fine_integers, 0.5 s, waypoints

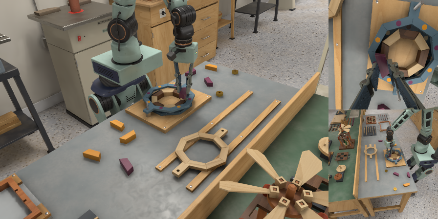R 382 -9 100, 0 -1 -100, -91 -40 1, 23. Base. Camera 1014 -745 662, -59 58 -56, 73 69 -5
38176,-867,10044,26230,-17076,37,2270,0,0,0

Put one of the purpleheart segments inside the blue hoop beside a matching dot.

38357,-708,7826,26102,-17202,57,1155,3,4,0
